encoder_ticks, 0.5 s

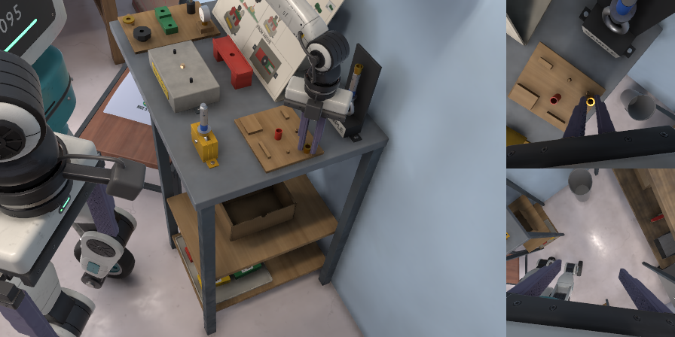R joints -15 137 27 112 -46 79 -144, 377 -285 334, 0 0 -100, 0 -100 0, 128. L joints 92 31 -120 64 -75 65 114, 574 269 31, 0 0 -100, 100 -8 0, 18. Torso joints 372. Base. Camera 599 -476 831, -12 62 -77, 96 26 6
1880,3607,2360,3325,1528,2943,404,128,3089,2399,681,2771,1200,2783,3346,18,372,0,0,2048

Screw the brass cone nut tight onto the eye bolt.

1881,3607,2360,3326,1528,2943,405,128,3159,2442,682,2870,1192,2818,3397,13,372,0,0,2048
